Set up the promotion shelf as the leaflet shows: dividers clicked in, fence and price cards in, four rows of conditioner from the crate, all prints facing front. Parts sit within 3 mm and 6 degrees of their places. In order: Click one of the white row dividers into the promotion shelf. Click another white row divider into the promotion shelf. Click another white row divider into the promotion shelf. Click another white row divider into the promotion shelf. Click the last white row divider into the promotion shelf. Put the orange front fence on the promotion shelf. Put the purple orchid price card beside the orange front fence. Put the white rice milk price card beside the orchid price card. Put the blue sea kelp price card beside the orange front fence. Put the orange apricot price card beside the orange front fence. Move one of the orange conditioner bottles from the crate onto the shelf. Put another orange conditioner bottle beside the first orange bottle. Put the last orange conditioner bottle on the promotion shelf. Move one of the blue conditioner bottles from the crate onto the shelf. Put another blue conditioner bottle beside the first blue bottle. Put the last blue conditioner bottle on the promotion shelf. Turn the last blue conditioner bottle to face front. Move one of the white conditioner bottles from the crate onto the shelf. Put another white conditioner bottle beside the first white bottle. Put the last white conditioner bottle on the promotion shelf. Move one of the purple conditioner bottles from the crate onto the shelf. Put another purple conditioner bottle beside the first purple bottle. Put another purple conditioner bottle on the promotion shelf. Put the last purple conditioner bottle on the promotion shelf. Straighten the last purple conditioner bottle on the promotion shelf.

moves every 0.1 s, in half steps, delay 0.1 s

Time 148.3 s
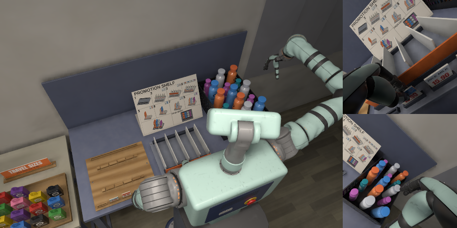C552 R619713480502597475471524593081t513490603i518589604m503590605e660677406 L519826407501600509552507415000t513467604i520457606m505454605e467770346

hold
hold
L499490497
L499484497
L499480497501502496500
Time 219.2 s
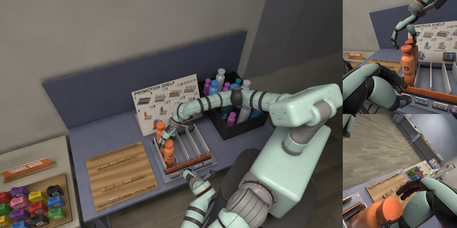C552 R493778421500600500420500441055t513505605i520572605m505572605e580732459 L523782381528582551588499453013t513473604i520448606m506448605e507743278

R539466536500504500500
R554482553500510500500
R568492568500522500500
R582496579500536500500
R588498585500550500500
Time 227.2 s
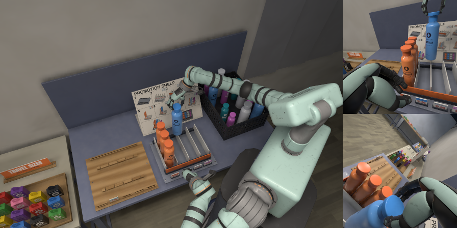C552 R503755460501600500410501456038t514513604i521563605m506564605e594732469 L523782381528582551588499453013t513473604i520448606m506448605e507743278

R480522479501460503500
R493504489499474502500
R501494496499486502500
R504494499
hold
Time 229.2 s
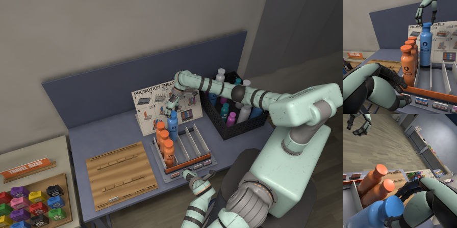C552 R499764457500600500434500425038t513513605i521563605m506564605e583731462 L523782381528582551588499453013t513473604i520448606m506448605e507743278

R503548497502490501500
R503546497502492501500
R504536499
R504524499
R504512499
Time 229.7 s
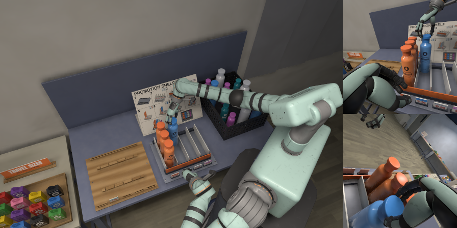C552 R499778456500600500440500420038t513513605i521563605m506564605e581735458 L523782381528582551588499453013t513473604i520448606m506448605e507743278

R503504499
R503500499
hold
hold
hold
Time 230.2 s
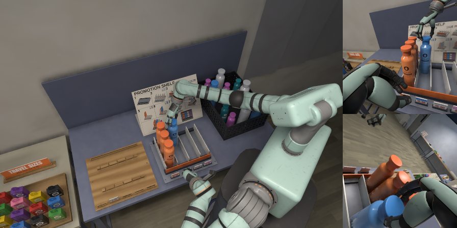C552 R499779456500600500440500420038t513513605i521563605m506564605e581735457 L523782381528582551588499453013t513473604i520448606m506448605e507743278

R502492501
R502486501
R502486501
hold
R503494499
R503498499500498500500
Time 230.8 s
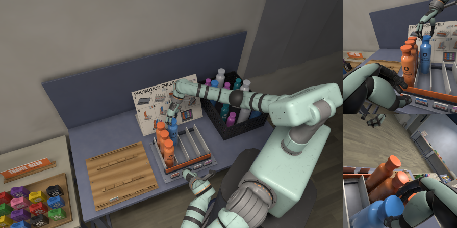C552 R499778457500600500440500420038t513513605i521563605m506564605e581735458 L523782381528582551588499453013t513473604i520448606m506448605e507743278

R503500499
R503502499
R503500499
hold
hold
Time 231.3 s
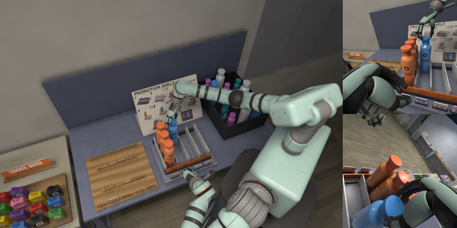C552 R499779456500600500440500420038t513513605i521563605m506564605e580735457 L523782381528582551588499453013t513473604i520448606m506448605e507743278

R502492501
R502486501
R500486500t501522496
hold
R503496499
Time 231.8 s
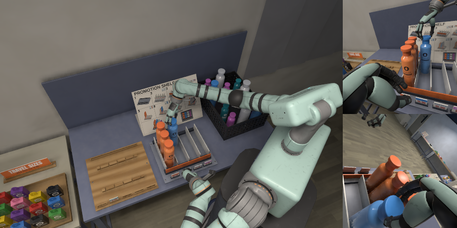C552 R499779457500600500440500420038t513513605i521563605m506564605e580734457 L523782381528582551588499453013t513473604i520448606m506448605e507743278

R504498499
R504500499
R503502499
R503500499
hold
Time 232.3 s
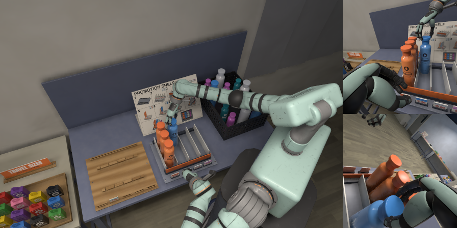C552 R499779457500600500440500420038t513513605i521563605m506564605e580735457 L523782381528582551588499453013t513473604i520448606m506448605e507743278

hold
R502502501t501516497i499492499m500493499
Rt500506500i499497500m500497500
Rt500499500i500501500m500501500
Rt500499500i500501500m500501500
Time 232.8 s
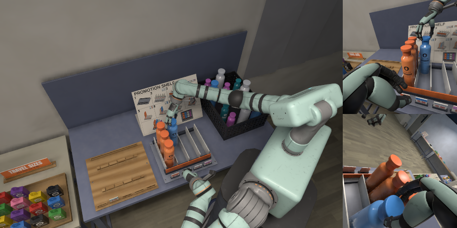C552 R499779456500600500440500420040t513512605i521564606m506564605e580734457 L523782381528582551588499453013t513473604i520448606m506448605e507743278

Rt500499500i500502500m500502500
Rt500498500i500502500m500502500
Rt500495500i500506500m500506500
Rt500494500i499508500m500507500
Rt500496500
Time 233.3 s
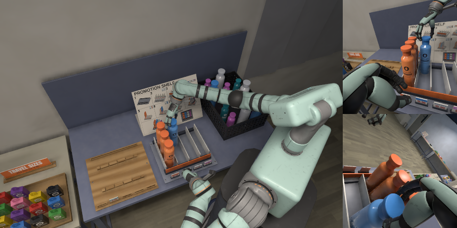C552 R499780457500600500440500420048t513508605i521569606m506569605e580735457 L523782381528582551588499453013t513473604i520448606m506448605e507743278

Ri499503500
R504494499
R503486499t500501500i500499500
R502474501
R504464501
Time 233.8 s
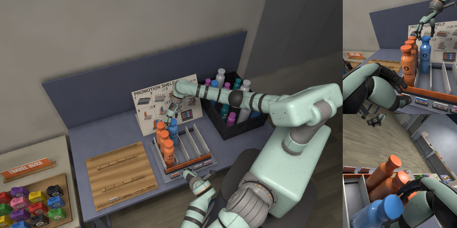C552 R499778457500600500440500420055t513505605i520573606m506573605e580735457 L523782381528582551588499453013t513473604i520448606m506448605e507743278

R506458502
R513470513500502500500
R526484525500504500500
R541492543500506500500
R555496558497508501500
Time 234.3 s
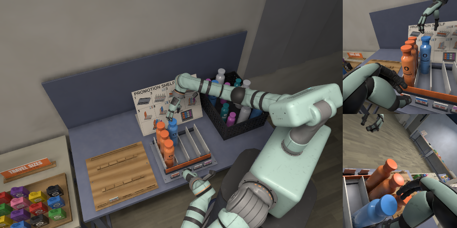C552 R502771461500600501439501421054t513506605i520573606m506573605e583733461 L523782381528582551588499453013t513473604i520448606m506448605e507743278

R569498573497512501500
R578498584500516500500
R581498589501516498500
R581496589500516500500
R581498589500516500500
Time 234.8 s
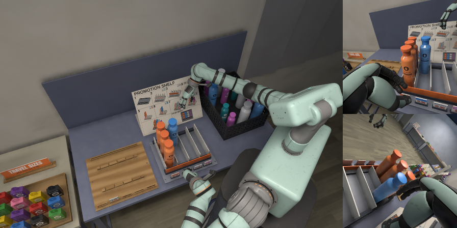C552 R522771483500600500429500430054t513506605i520573606m506573605e600735471 L523782381528582551588499453013t513473604i520448606m506448605e507743278

R581498587501516498500
R581496587501516498500
R581496589500518500500
R581498589500518500500
R581498587501516498500
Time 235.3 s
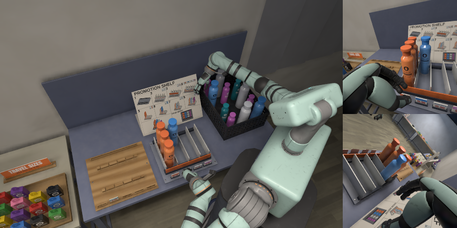C552 R544771509499600499418499443054t513506605i520573606m506573605e615733477 L523782381528582551588499453013t513473604i520448606m506448605e507743278

R577498582503516499500
R568496575503518499500
R556496560501518498500
R540496545500516500500
R525496527502516501500
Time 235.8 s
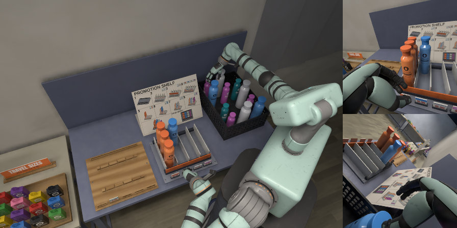C552 R563772530500600499410499457054t513506605i520573606m506573605e620726481 L523782381528582551588499453013t513473604i520448606m506448605e507743278

R511496510503516499500
R506498502503514499500
R503498499500510500500
R501496498500508500500
hold
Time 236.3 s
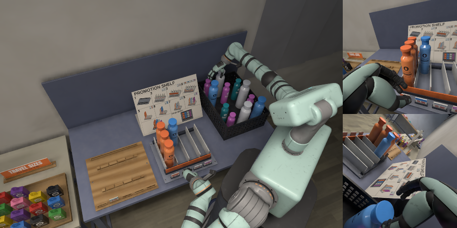C552 R565772533500600499405500469054t513506605i520573606m506573605e623726481 L523782381528582551588499453013t513473604i520448606m506448605e507743278

hold
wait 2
R499496496
hold
R499496496
hold
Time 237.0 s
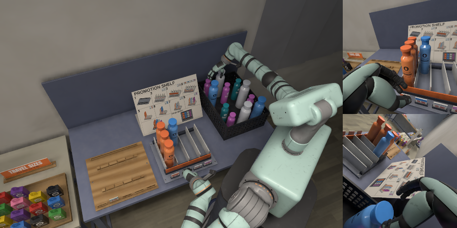C552 R565772532500600500405500470054t513506605i520573606m506573605e624727481 L523782381528582551588499453013t513473604i520448606m506448605e507743278

hold
R501504496
R501514496
R501526498
R501532498
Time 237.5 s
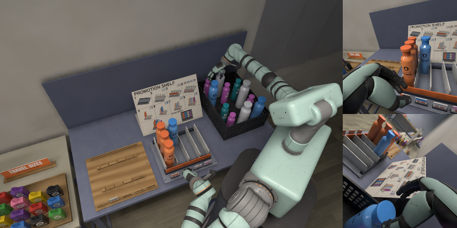C552 R565774532500600500405500470054t513506605i520573606m506573605e624727480 L523782381528582551588499453013t513473604i520448606m506448605e507743278

R501530498
R501522498
R501510496
R501500496
hold
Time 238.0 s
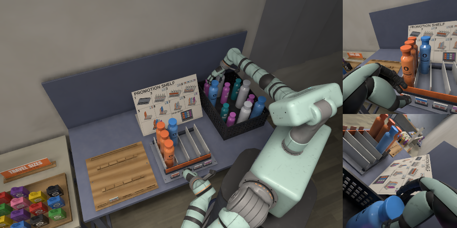C552 R565781532500600500405500470054t513506605i520573606m506573605e621729479 L523782381528582551588499453013t513473604i520448606m506448605e507743278

hold
Rt500503500i500496500m500495500
hold
Rm500495500
Rt500503500i500496500m500495500
Ri500496500m500495500
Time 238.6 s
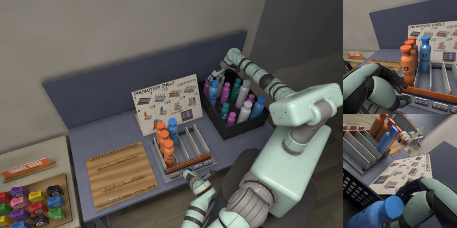C552 R565781532500600500405500470048t513508605i520569606m506568605e621729479 L523782381528582551588499453013t513473604i520448606m506448605e507743278

Rt500503500i500495500m500495500
Rt499503500i500495500m500495500
Rt499499500i500494500m499500500
Ri500494500m500501500
Rt500507499i500497499m500496499
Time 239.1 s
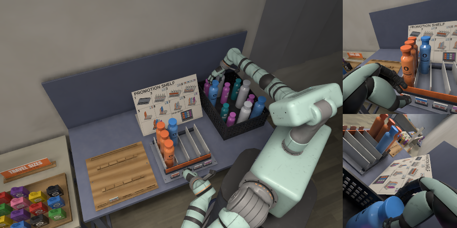C552 R565781532500600500405500470042t513509605i520563606m505564606e621729479 L523782381528582551588499453013t513473604i520448606m506448605e507743278

Rt501516498i499494499m500492498
Rt502523496i499492498m500489497
R501490498t501514498i499494499m500493498
R501478498t501515498i499491499m500491498
R501454498t501516497i499491498m500490497
R501426496t501518497i499490498m499489497
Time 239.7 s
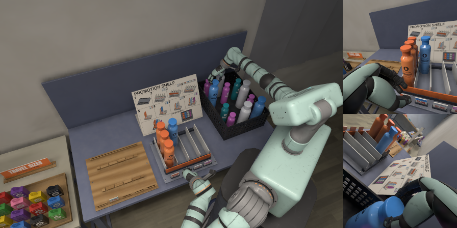C552 R565779533500600500405500470039t513511605i520562606m506563605e622729479 L523782382528582551588499453013t513473604i520448606m506448605e507743278

R501398496t501521496i499489498m499489497
R500382494500498500500t501522496m499489497
R499382491m500489497
R497390489500498500500
R490408478
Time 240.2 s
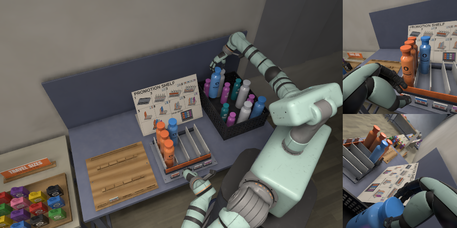C552 R565751532500600500405500469038t513511605i521561606m505562606e627720483 L523782381528582551588499453013t513473604i520448606m506448605e507743278

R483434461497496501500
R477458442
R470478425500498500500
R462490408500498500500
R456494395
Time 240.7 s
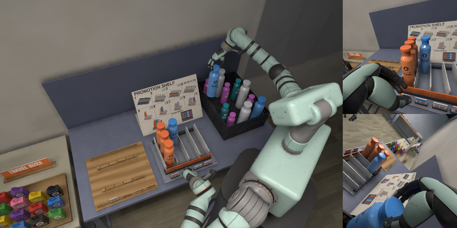C552 R558739518500600501406501467038t513511605i521561606m505562606e631717484 L523782382528582551588499453013t513473604i520448606m506448605e507743278

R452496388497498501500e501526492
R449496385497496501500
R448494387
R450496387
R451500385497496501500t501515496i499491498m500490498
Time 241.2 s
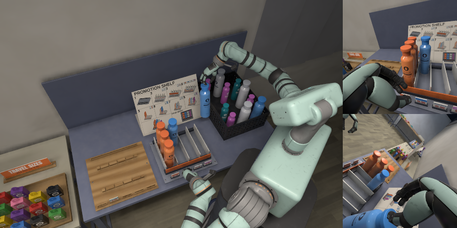C552 R545739487500600501406501465014t514527602i520553604m505554603e631722482 L523782381528582551588499453013t513473604i520448606m506448605e507743278

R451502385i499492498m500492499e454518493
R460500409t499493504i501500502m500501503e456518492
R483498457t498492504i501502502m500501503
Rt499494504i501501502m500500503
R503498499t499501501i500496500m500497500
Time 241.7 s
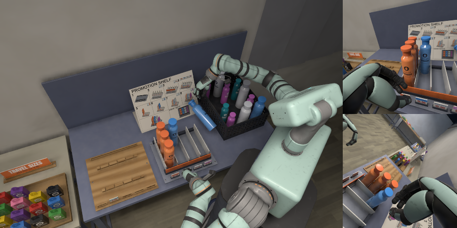C552 R535739466500600500407500464008t513529604i520549605m505550605e622725481 L523782381528582551588499453013t513473604i520448606m506448605e507743278

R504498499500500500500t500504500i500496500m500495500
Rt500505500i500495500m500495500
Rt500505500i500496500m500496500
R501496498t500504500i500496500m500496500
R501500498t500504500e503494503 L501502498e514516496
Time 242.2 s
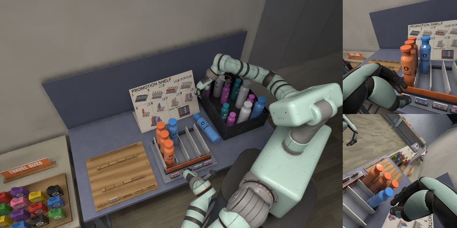C552 R536739466500600500407500464000t513533604i520543605m505543605e623725481 L523782381528582551588499453013t513473604i520448606m506448605e507743278

R501512498t500506498i499496499m500497499e511486512 L503514499e542548486
R503528499t501514494i498492497m500493496e516490516 L503528499e560578484
R504542499t502515494m499492496e514504515 L503542499e568590486
R503550499t501506498i499497499m500497499e511514512 L503550499e570590491
R500542500t500502500i499499500m500499500e508516509 L500542500e556576495
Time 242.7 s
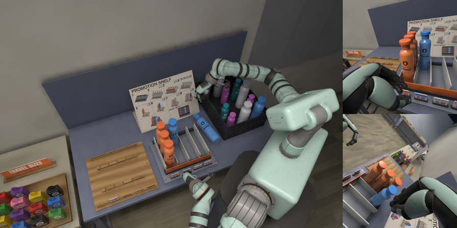C552 R536748466500600500407500464000t513537604i521541605m505541605e625724484 L523790381528582550588499453013t513473604i520448606m506448605e519758275

R500536500e504520508 L500536500e544566500
R501534498m500499499e504520508 L501534498e542564501
R501534498t500503499e504520508 L501536498e547566503
R503530499e504518508 L503534499e553566506
R503520497e501512509 L503522499e549564510
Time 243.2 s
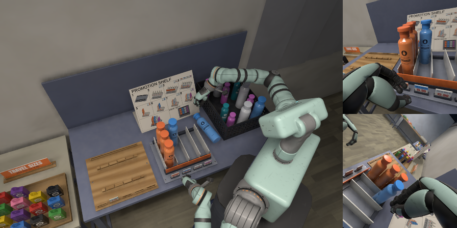C552 R535760467500600500407500464000t513535605i520542605m505542605e627730486 L523802381528582551588499453013t513473604i520448606m506448605e532777274

Re502502507 L501508498e544548512
Le529522507
hold
hold
hold
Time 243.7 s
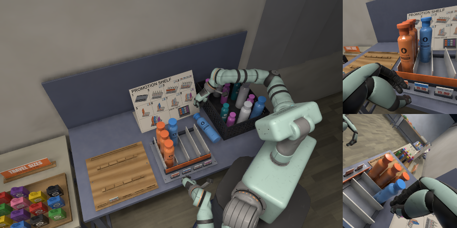C552 R536762466500600500407500464000t513535604i520542605m505542605e627731487 L523804381528582551588499453013t513473604i520448606m506448605e541787276

hold
Rt500501500i500502501m500498499
Rt499489502i501514503m499493491
Rt499472503i500531503m499489476
Rt498464500i495540499m499493464
Rt501470499m501501467
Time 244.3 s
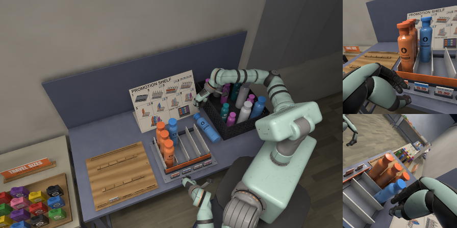C552 R536762466500600500407500464006t513526607i521554608m504535596e627731487 L523804381528582551588499453013t513473604i520448606m506448605e542787276

Rt501477496i495521495
Rt501485497i496510497m501504492
hold
Ri498502499
R500500500t500506501i499491501
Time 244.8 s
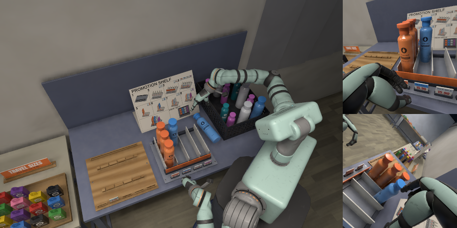C552 R536762466500600500407500464059t513491604i514589604m505536563e627731487 L523804381528582551588499453013t513473604i520448606m506448605e541787276

R498506508501498498500t500513501i499488501
R494516519502496492500t500515501i500488500
R486530537506492487500i500493499
R480544555509490484500t500504500i500499499
R477556566511488480500t500502500i500498500
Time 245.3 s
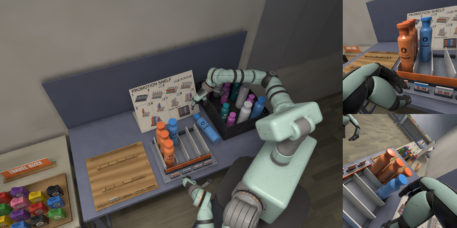C552 R534766472506600502408506460039t513504605i513574605m505536563e623732487 L523804381528582551588499453013t513473604i520448606m506448605e542787276

R475562572512486476500i500499500
R475562572513488479500
R482564563514490483500
R495570549511492487500
R507576536509494492500
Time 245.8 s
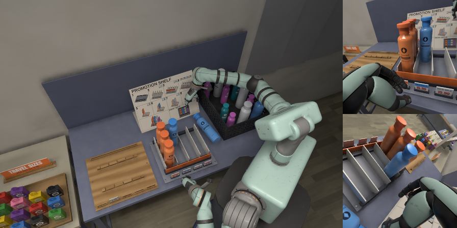C552 R528782490523597511416525452036t513506605i513573605m505536563e606737484 L523804381528582551588499453013t513473604i520448606m506448605e542787276

R519580527506496496500
R525582519
R525580514
R524574512
R520560509
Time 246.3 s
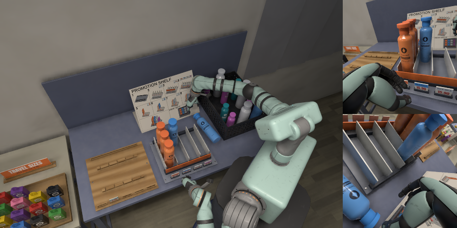C552 R532807499528595516420533450036t513506605i513573605m505536563e604747480 L523804381528582551588499453013t513473604i520448606m506448605e542787276

R515540507
R508516502
hold
hold
R503506499
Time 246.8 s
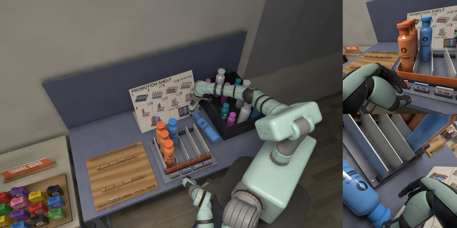C552 R535817501528595517420533450036t513506605i513573605m505536563e605752478 L523804381528582551588499453013t513473604i520448606m506448605e542787276

R506518502
R511530504502502501500
R515540505
R515540507
R511534506
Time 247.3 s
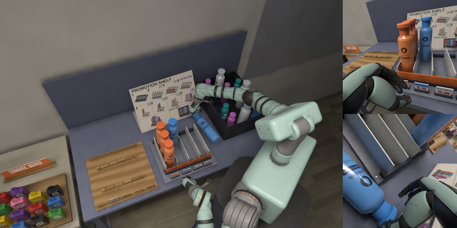C552 R537822502528594517419533451036t513506605i513573605m505536563e605755477 L523804381528582551588499453013t513473604i520448606m506448605e542787276

R511530504
R510528503
R508518502
R504508499
hold
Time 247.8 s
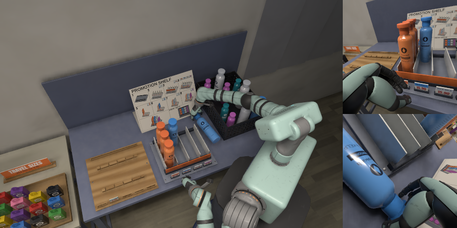C552 R540832503528595517419533451036t513506605i513573605m505536561e603759474 L523804381528582551588499453013t513473604i520448606m506448605e542787276

hold
hold
R504502499t500504500i500495500
hold
Ri500495500
Rt500503500i500495500
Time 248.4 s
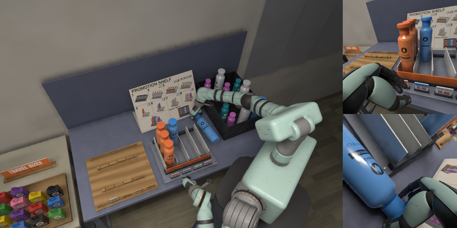C552 R540832503528595517419533451031t513509605i513569605m505536560e603759474 L523804381528582551588499453013t513473604i520448606m506448605e542787276

Rt500504500i500495500
Ri500495500
Rt500504500i500495500
Rt500499500i500495500
Ri500495500
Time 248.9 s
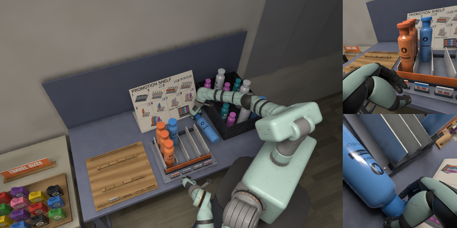C552 R540832503528595517419533451024t513512605i513562605m505536560e603759474 L523804381528582551588499453013t513473604i520448606m506448605e542787276

Ri500495500
Rt499506499i500496499m500501502
Rt500511499i501491498m500501500
Rt500516498i501487497m500500498
Rm500500498
R503494499t500515498i502486497m500500498
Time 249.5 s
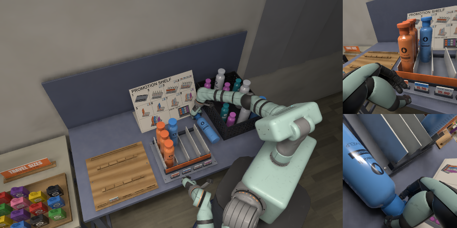C552 R540833503528595517419533451021t514514604i513559605m505536559e603759474 L523804381528582551588499453013t513473604i520448606m506448605e542787276

R503480497500502500500t500515497m500500497
R504464495499506502500t500513498i502488497
R505452491499508502500t500513497i502486496
R509444486499510502500t500513497i502485496m500501498
R512436483497510501500
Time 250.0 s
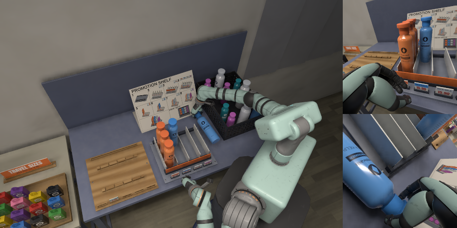C552 R540827503528595516417532454020t514515605i513559606m506536555e608757477 L523804381528582551588499453013t513473604i520448606m506448605e542787276

R514432477497512501500
R517430472497512503500e548464522
R521430467496512505500e550460520
R525430462496512507500
R529432455496512507500
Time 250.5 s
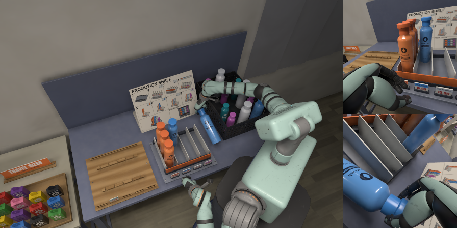C552 R544809496526596512411529464020t514516604i513559605m506537553e622748483 L523804381528582551588499453013t513473604i520448606m506448605e542787276

R532436447496512507500
R535442444495510509500
R536446442495510509500
R539452437494508511500
R542460436494508511500
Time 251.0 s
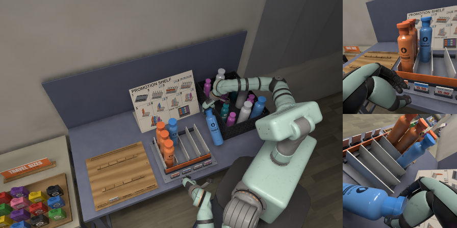C552 R553793482519598507406520473021t514515604i513559605m506537553e639738485 L523804381528582551588499453013t513473604i520448606m506448605e542787276

R542468434494506511500
R540474433494504511500
R538480435494504511500
R537486438494502511500
R530488453496500507500
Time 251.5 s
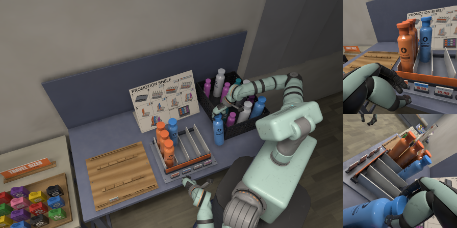C552 R563787466509600503403509478020t514515604i514559605m506537553e654729482 L523804381528582551588499453013t513473604i520448606m506448605e542787276

R515490473499500504500t500512498i500490497m500501499
R507498485499500502500t500507499i500495499
R509498486497500501500t499494503i498508504m500499509
R506494489t499496503i499506504
R502494494499500502500t499498502i499504503
